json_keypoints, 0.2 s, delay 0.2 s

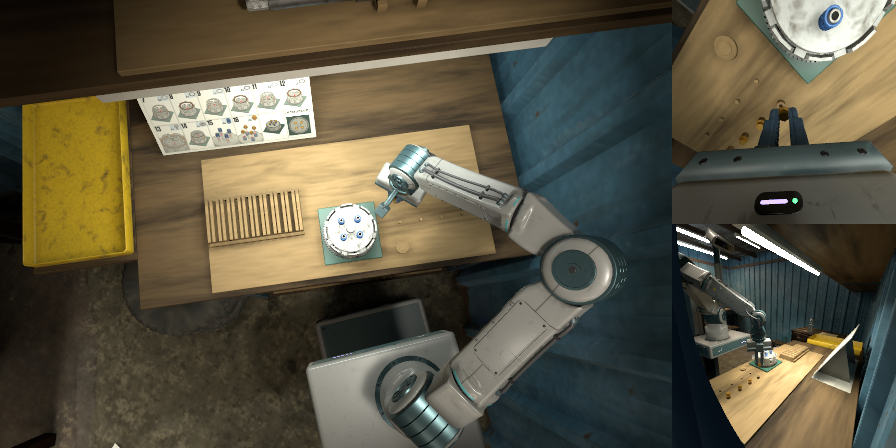R 514 -86 93, 0 0 -100, 70 71 0, 12. Base. Camera 284 122 1128, 18 -5 -98, -23 -97 0
{"arm": {"points": [513.1, -85.7, 213.3, 502.3, -97.3, 93.3, 524.9, -74.2, 93.4]}, "base": [0.0, 0.0, 0.000]}

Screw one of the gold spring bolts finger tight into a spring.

{"arm": {"points": [505.6, -67.5, 232.1, 499.6, -80.6, 112.1, 512.8, -54.4, 112.2]}}
